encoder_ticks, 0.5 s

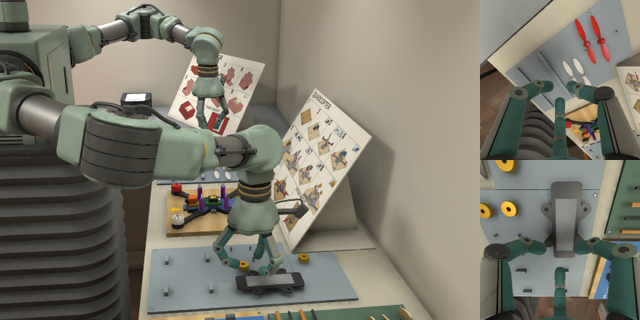R joints 90 53 -105 100 -119 89 -39, 492 -314 41, 0 0 -100, -50 -87 0, 46, tips 0 -31 133, 27 15 133, -27 16 132. L joints 105 57 -108 113 -115 98 22, 448 303 131, 0 0 -100, 100 -5 0, 25, tips 0 21 147, 18 -10 147, -18 -10 146. Torso joints 361. Base. Camera 364 -1097 572, 12 92 -37, 99 -12 2
3077,2650,848,3184,698,3062,1600,46,0,-31,133,27,15,133,-27,16,132,3241,2699,816,3334,738,3162,2294,25,0,21,147,18,-10,147,-18,-10,146,361,0,0,2048

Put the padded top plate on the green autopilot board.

3072,2654,847,3172,699,3055,1588,46,0,-31,133,27,15,133,-27,16,132,3241,2699,816,3334,738,3162,2294,26,0,21,147,18,-10,146,-18,-10,146,361,0,0,2048
